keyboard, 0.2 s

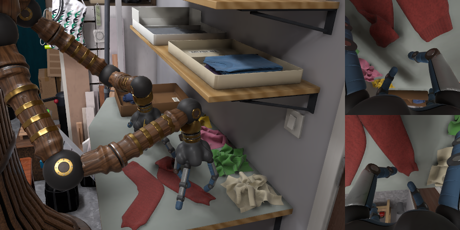R 105 686 934, 14 99 -5, 89 -15 -44, 49, tips 0 -34 179, 146 0 158, 0 34 179, -146 0 158. L -71 668 1204, 12 96 24, -71 25 -66, 50, tips 0 35 179, 146 0 157, 0 -35 179, -146 0 157. Camera 1552, 1 41 91, 100 -3 0

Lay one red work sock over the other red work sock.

R> d9 f10 w8 i1 e6 j3 x1 L> f2 w3 k3 q7 j3
